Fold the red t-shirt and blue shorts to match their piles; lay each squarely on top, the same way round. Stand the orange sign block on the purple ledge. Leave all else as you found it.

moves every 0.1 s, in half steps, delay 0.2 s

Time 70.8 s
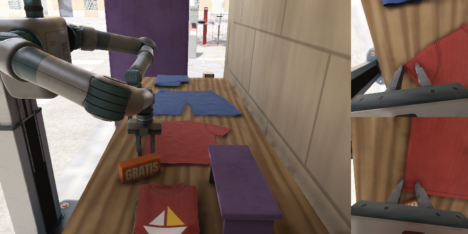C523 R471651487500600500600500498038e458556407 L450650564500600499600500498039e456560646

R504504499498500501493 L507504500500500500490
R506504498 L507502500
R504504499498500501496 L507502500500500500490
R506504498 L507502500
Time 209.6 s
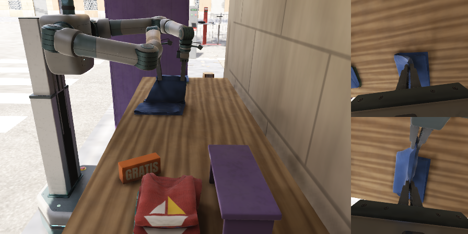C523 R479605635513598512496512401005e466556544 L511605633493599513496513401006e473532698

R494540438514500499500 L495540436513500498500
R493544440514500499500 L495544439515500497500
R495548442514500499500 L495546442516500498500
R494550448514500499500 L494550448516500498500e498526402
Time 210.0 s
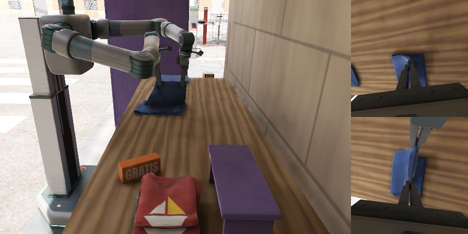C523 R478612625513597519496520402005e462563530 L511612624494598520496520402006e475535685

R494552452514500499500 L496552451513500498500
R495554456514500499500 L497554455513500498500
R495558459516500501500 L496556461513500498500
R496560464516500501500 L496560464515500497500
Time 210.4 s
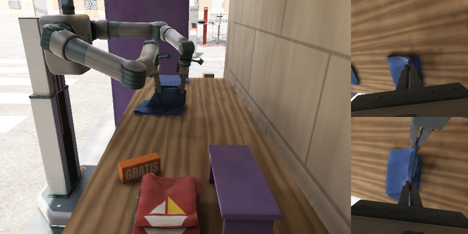C523 R478620617513595527496528404005e454570517 L510620616494596528496528404006e474539670

R495562466514500499500 L496560468515500497500
R497562472516500498500 L497562472515502497500
R497564475516500498500 L496562478514502499500
R497564482514500499500e449538458 L497564482514502499500
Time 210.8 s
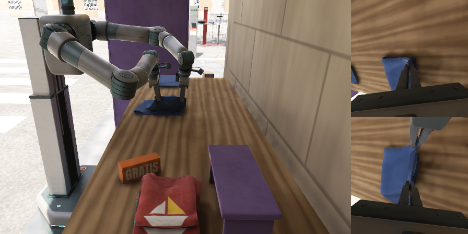C523 R477629612513593534496535406005e448576509 L510629610495594535497535406006e473545661

R497564485514500499500e453536467 L498562487513500498500
R497558492512500499500e461532474 L497558492513500498500
R496550495512500499500e466530480 L498550497510500497500
R499538498509500498500 L497538500509500498500
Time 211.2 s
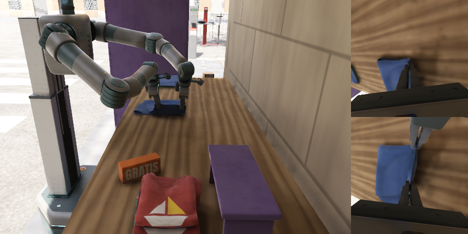C523 R477639608513590541496542409005e440583502 L510639607495590542496542409006e469553648

R497528500507500500500 L498528501506500498500
R497516502 L498516501
R497508502
hold
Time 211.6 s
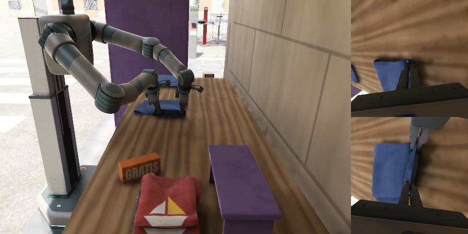C523 R477645608514588546497547412005e434587499 L510645607495588547496547412006e464559640

hold
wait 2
R497500500 L499498498
R496500495 L499498496
R497500492 L497498492
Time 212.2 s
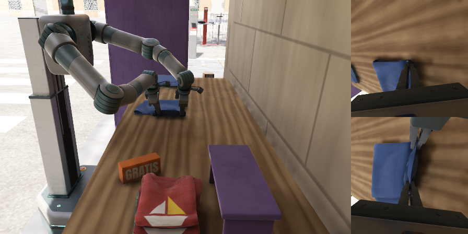C523 R477646608514588546497547412005e434587499 L510646606495588547497547412006e464560640

R496500491500500500510 L497498492500500500506
R497498492500500500507 L498498494
R498496497500500500510 L498496497500500500512
R499492498 L497492500
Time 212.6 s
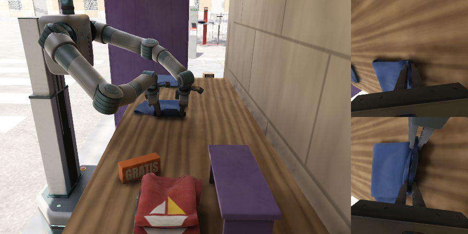C523 R477646606514588546497547412013e433587498 L510646605495588547497547412013e463560637

R498490501500500500525 L497490502500500500513
R498490501 L497490502
R498490501500500500512 L497490502500500500513
R498492501 L497492502
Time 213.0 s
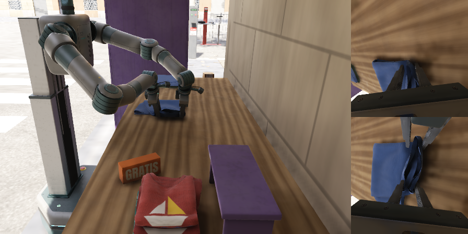C523 R477645606514587546497547412038e433587497 L510645605495588547497547412037e462560637

R498492501 L497490502
R497490500496500501500 L497488500497500500500
R496484495492500499500 L498484497493500500500
R494476492486500501500 L497478492486500501500
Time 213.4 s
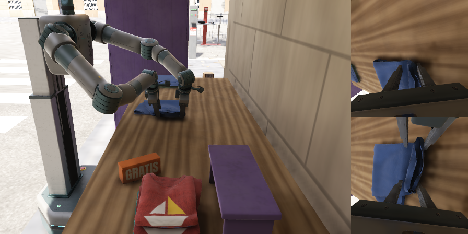C523 R477644606514587546496547412050e433586497 L510644604495588547496547412050e463559637

R493470490481500501500 L497470492480500500500
R492462493477500502500 L498462494476500501500e531462566
R490458497474500502500 L499456498474500499500e533458572
R492454503472500503500 L500452503473500500500
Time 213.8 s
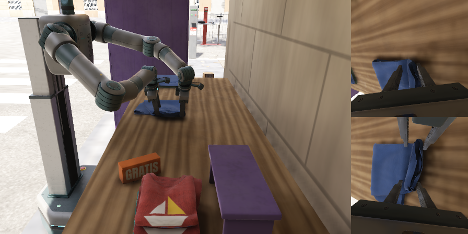C523 R476640604513591538496539408050e437583499 L510640603495592539496539408050e467555644

R492452509472500503500 L499450508473500500500
R492450516472500503500 L497448517471500501500
R492448523471500501500 L498448524471500501500
R492446533471500501500 L497446532471500501500
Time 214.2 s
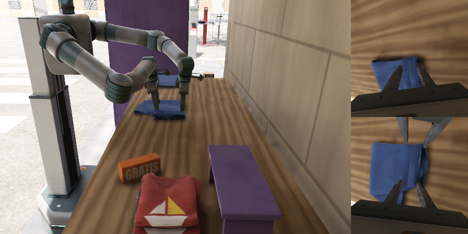C523 R476634604513596527496527404050e443578504 L510634603495596527496527404050e471550654

R492444540471500501500 L498444538473500500500
R493446545472500503500 L497444547474500502500
R494448546475500503500 L497446547476500501500e506478602
R495456544480500503500 L498454544480500503500e501482589
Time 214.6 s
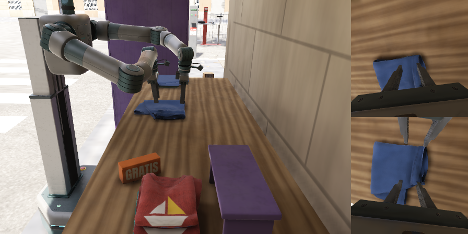C523 R475625610512599510496511401050e456570520 L510625609496599511496511401050e475544676

R494464536484500502500 L497464537484500502500
R495478524490500500500 L497478522
hold
R498494504
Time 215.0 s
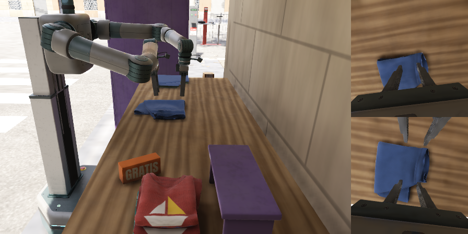C523 R474619616510599501495501400050e461565531 L510619615495600502496501400050e475541687

hold
L498498501
hold
hold
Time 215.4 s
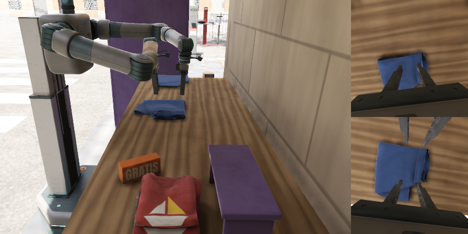C523 R474618617511599499496500400050e462564534 L510619615495600500496500400050e475541690

hold
hold
R498500501 L498500501
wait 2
R491502519498500501500e511482514 L497500520499500498500
